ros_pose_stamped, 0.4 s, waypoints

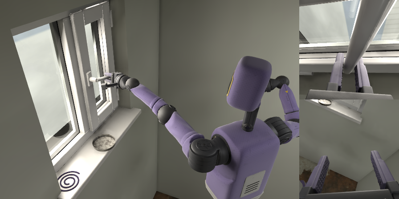R 327 -267 1626, 47 83 -30, 86 -36 36, 68. L 618 342 1683, 89 45 -10, 19 -17 97, 17. Camera -460 556 2233, 78 -32 -54, -38 -92 -1
right_pose: {position: {x: 0.3270, y: -0.2668, z: 1.6258}, orientation: {x: -0.605, y: -0.532, z: -0.561, w: 0.193}}
right_gripper: {position: 0.0680}
left_pose: {position: {x: 0.6177, y: 0.3417, z: 1.6829}, orientation: {x: 0.461, y: 0.581, z: 0.609, w: 0.281}}
left_gripper: {position: 0.0171}

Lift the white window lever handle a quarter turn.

right_pose: {position: {x: 0.3270, y: -0.2681, z: 1.6254}, orientation: {x: -0.604, y: -0.532, z: -0.561, w: 0.193}}
left_pose: {position: {x: 0.6210, y: 0.3390, z: 1.7080}, orientation: {x: 0.386, y: 0.598, z: 0.603, w: 0.361}}
left_gripper: {position: 0.0003}
